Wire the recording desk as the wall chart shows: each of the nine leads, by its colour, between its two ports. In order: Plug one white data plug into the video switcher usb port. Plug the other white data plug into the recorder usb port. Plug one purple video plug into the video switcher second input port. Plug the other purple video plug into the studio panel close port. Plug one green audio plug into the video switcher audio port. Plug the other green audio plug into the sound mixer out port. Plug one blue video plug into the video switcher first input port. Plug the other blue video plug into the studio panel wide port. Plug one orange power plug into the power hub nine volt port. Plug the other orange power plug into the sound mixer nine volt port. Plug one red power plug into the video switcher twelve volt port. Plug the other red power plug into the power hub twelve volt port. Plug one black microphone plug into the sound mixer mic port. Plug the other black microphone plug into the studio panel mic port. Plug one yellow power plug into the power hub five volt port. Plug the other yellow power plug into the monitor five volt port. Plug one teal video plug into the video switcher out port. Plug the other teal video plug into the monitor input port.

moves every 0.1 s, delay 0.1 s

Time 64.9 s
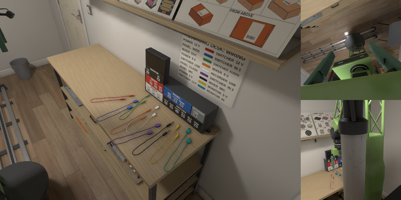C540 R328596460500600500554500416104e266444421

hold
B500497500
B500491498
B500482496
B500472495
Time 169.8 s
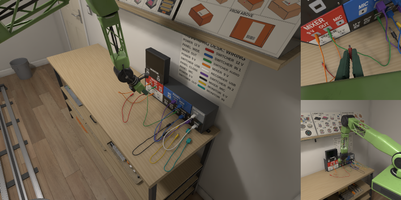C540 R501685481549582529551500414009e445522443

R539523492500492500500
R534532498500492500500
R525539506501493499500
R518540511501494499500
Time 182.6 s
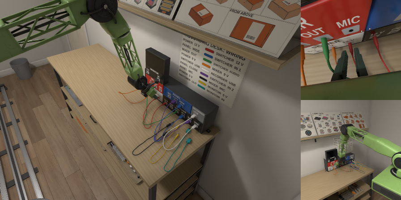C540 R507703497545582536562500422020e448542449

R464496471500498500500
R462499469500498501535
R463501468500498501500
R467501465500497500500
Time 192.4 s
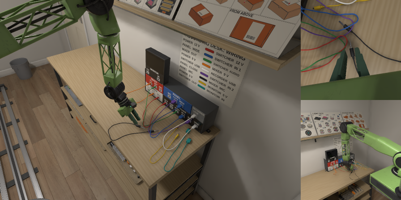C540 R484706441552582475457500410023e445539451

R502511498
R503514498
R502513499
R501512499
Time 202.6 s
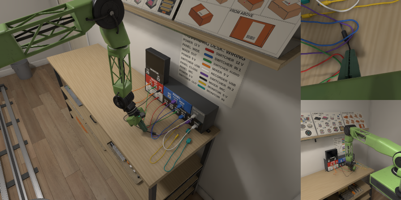C540 R497715431551582473454500411001e456548441

hold
R491497502500497500500
R482495504500494500500
R475496506500492500500
R471500507500490500500
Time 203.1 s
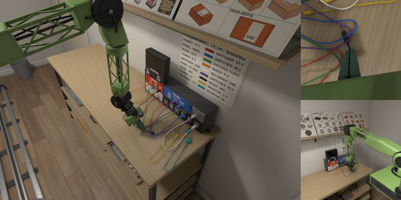C540 R491714432553582477459500409001e453546444

R469502507500489500500
R469502507500489501500
R474501506500491501500
R480501505500494500522
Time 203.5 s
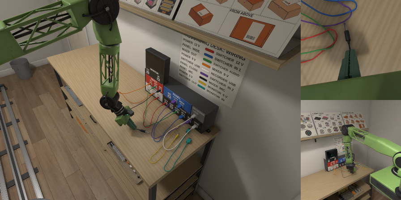C540 R478714435555582486475500403001e449547450

R489501503500497500500
R496501501
hold
R501498500
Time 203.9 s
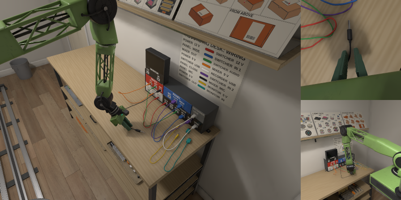C540 R474714436556582488479500402023e447547452

R502489500
R505481498
R514478496
R523480495
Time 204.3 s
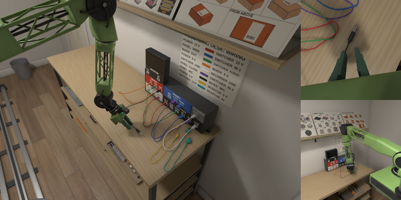C540 R476709436556582488479500402023e448540449

R524486494
R520492495
R511497498
R503499499
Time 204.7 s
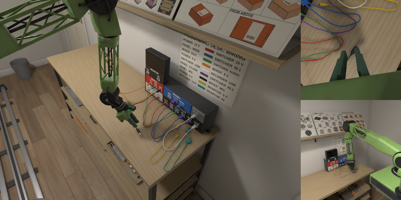C540 R485703434556582488479500402023e451536443

hold
hold
R501501499500507500500
R501502497500515500500
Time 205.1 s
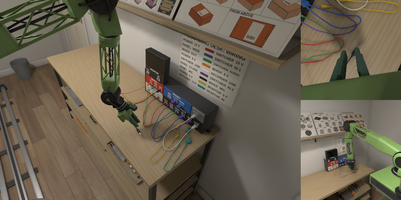C540 R485703433556582487477500403023e451536443

R500502497500518500500
R500502498500518500500
R500502498500518499500
R499502498500517500500
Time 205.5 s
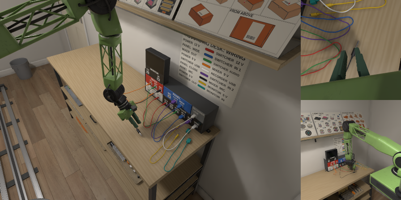C540 R486704432551582475455500411023e449536445

R499501498500517500500
R499501497500518500500
R499502497499518500500
R499502498499517500500
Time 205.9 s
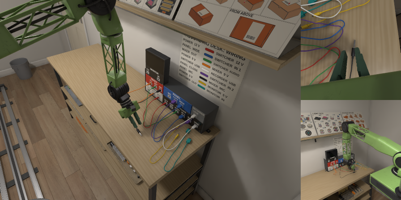C540 R485705431541582460430501429023e448539448

R499501498500517500500
R499501498500517500500
R499501499500510500500
R499501500500503500500
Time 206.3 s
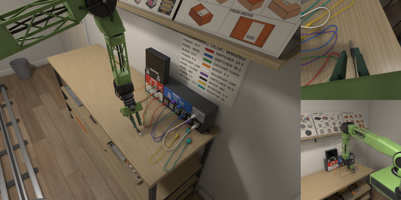C540 R485705430530582451414501448023e449540447

hold
hold
R501506499
R501512499
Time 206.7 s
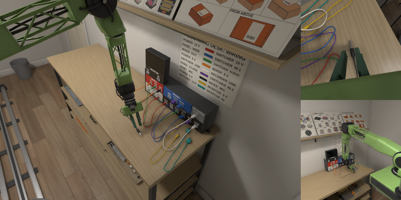C540 R485706430530582451414501449023e449540448

R501514498
R500513498500500501500
R500512499
R500511500
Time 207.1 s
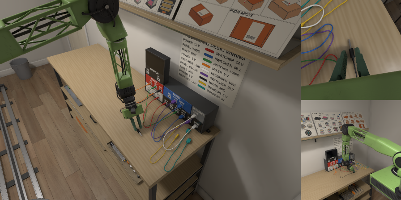C540 R485711430529582450414500449023e450545448

R500508500
hold
R500501500
R500500501500500500477
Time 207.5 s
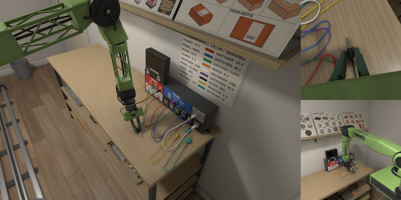C540 R485715430529582450414500449023e451549448

hold
R500500500
hold
hold
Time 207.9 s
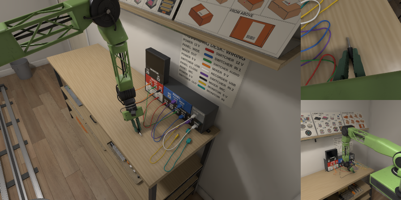C540 R485715430529582450414500449013e451549448

hold
R501498500500499500500
R501488500500496500500
R501478501500492500500
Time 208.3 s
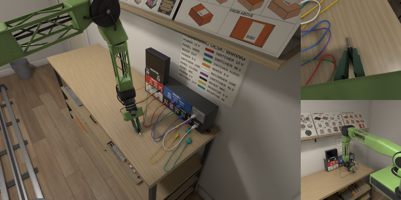C540 R485714430530582451415499448012e450547448

R502474502500487500500
R504476503500483500500
R508480508500482500500
R512484513500481500500
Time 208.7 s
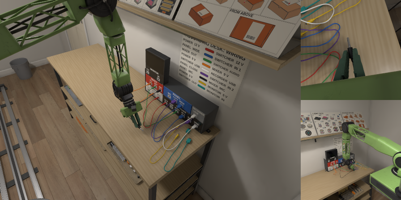C540 R486703431540582459428500431012e448536446

R514489516500481500500
R515492517500482499500
R516493518500482499500
R516494519501481500500
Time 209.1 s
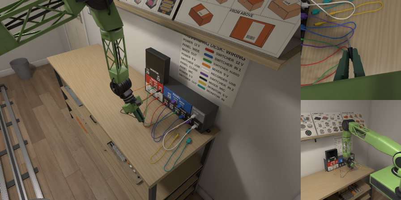C540 R493698438550582471451500413012e448532445

R516495519501481500500
R515495518500481500500
R514496519500481500500
R514497519501482500500
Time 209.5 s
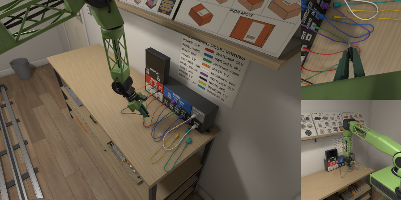C540 R500696447556582487478499402012e449530443

R514497518501482500500
R514497518500481500500
R514496518500481500500
R514496519501481500500
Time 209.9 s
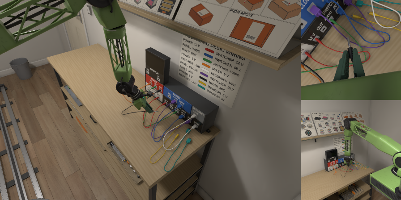C540 R505695454557582501503499400012e451529440

R514496519501481500500
R514497519500481500500
R514496520500482500500
R514496520501482500500
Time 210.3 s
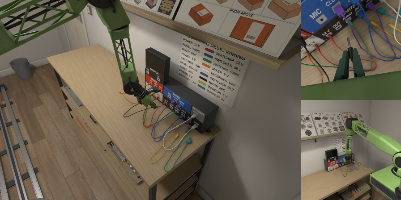C540 R512693464554582519535499406012e454529435

R515496521501481500500
R516497520501482500500
R517497520500486500500
R516498518500490500500
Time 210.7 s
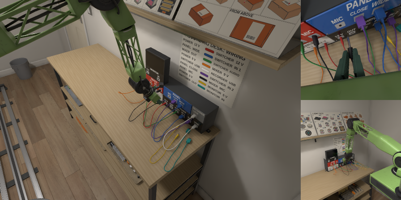C540 R517691472548582532557499418012e457530432

R509499510
hold
R500499501
hold
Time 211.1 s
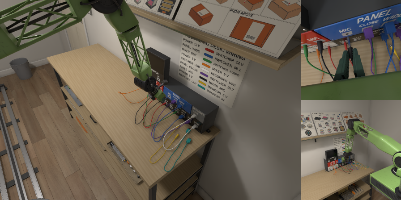C540 R522691477545582536564499423012e458531431

hold
hold
R503499501500499500500
R506499503
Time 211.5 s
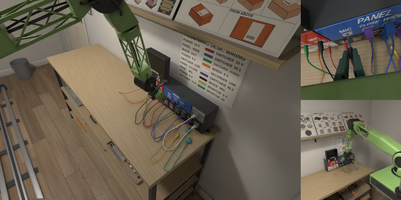C540 R522691477544582536564499423012e458531431

R510500507
R513500511
R515500512
R514499512501500500500
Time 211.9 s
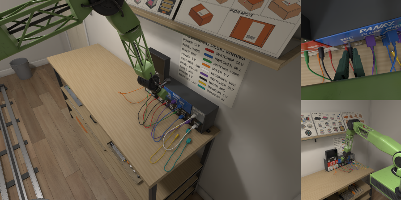C540 R527691481544582536564500423012e459534431

R512499510
R510500508
R506499505
hold
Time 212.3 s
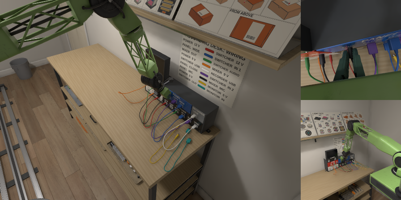C540 R529691483543583536564500423012e459535432

R501499502
R499499500
R498499499
hold
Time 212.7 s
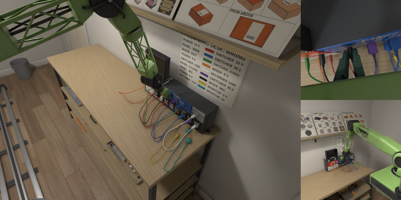C540 R529691483544582537564500423012e459535432

hold
R498499499500499500511
hold
hold
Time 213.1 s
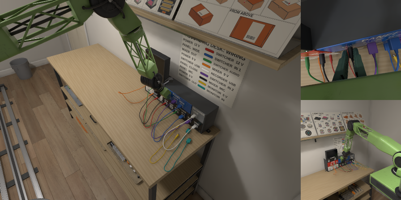C540 R529691483544582537565500424024e459535431

hold
R496495497
R489485491
R480482483
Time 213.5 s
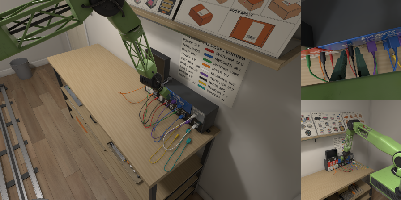C540 R527688481544582537565500424024e458531431

R471487475500501500500
R469496468
R473503460500502500500
R480508454501502500538
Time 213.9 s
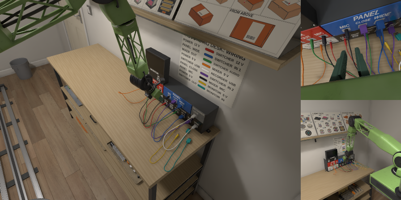C540 R514685467545582536563500422024e458522426

R488511452501502500500
R494513451500502500500
R498514451500502499500
R501514451500502499500
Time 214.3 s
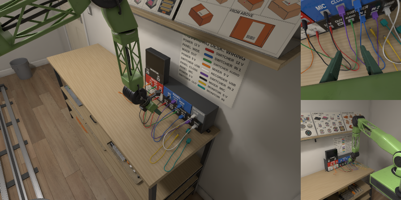C540 R511689448546581536561500421059e463524417

R502515451500502500500
R501512462500502500500
R501505483
R500501498500500500500
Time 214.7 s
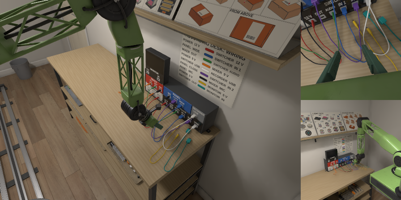C540 R512695429548580535559500419062e472529403

R500500501
hold
B500500495
B500500481
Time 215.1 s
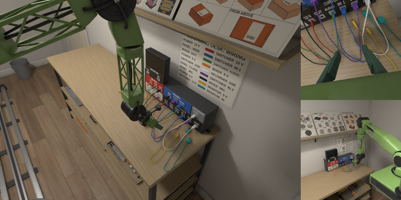C540 R512695429548580535559500419062e472529402

B500500465
B500500458
B500500465
B500500482
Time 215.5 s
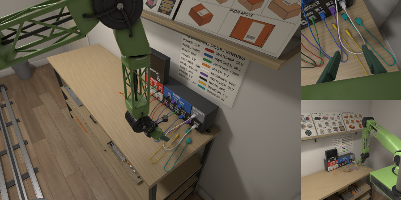C540 R522695405551580530549500413062e479529383

hold
hold
hold
hold
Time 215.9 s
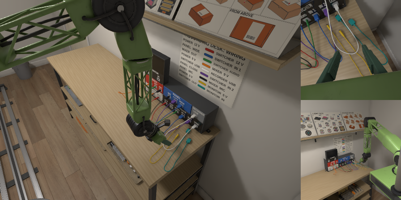C540 R522695404552580529549500413062e479529383

R495509494500499500500
R489518488500498500500
R486525482500496499500
R484528480500495499500
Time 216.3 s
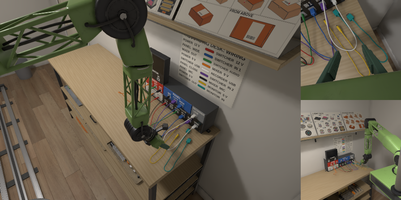C540 R518702399551580531552500414062e482535379

R486525483501496499500
R489520487
R494515493500499500500
R498511498
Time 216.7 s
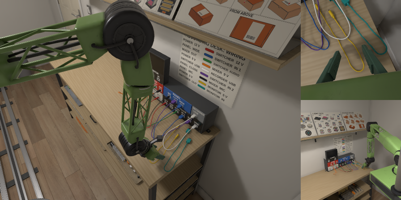C540 R514711393551580533555500417062e486545373

R500507500
R500504500500500500484
R500502501
R501502501500500500469
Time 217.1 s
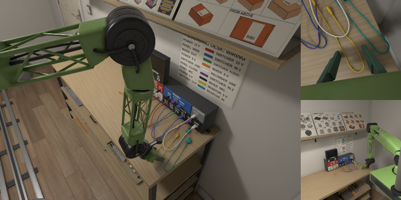C540 R514713393551580533555500417057e486547373

R502502501
R502502501500500500490
R502502501500500500490
R502502501500500500490
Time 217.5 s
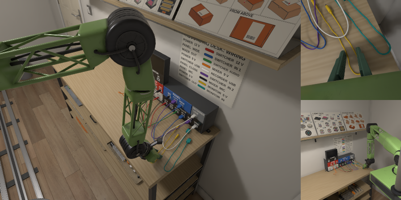C540 R514714394550580533555500417022e486548373

R501503501500500500490
R501502501500500500491
R501501500500500500494
R500501500500500500495
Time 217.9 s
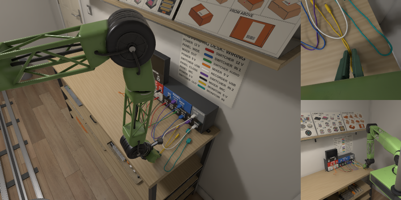C540 R515715394550580533555500417006e486549373

hold
R500500500
hold
hold
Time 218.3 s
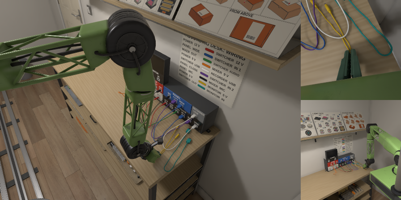C540 R515715394550580533555500417004e486549373

R493499506500502500490
R486498511500504500500
R483497513500505500500
R483497513500506500500
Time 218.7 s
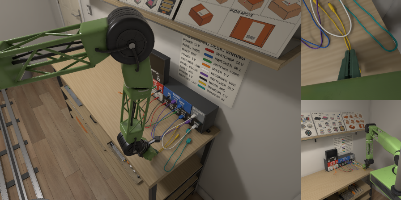C540 R510714398552580531551500414001e485548380

R481498515500507500500
R480499516500507500500
R487500510
R496500503
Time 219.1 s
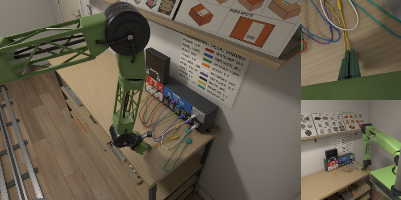C540 R502713404555579526543500410001e482548391

hold
hold
hold
hold
